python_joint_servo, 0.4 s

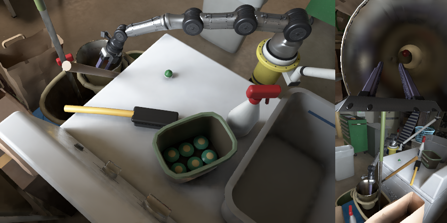R joints 13 90 1 24 15 38 -137, 747 -132 685, 49 5 -87, -78 -41 -47, 42. Camera 591 666 1637, -11 -49 -86, -99 13 5
arm.servo_j([0.225, 1.577, 0.009, 0.412, 0.258, 0.665, -2.397])
arm.gripper.move(0.042)

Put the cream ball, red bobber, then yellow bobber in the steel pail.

arm.servo_j([0.217, 1.332, 0.094, 0.598, 0.263, 0.634, -2.399])
arm.gripper.move(0.080)
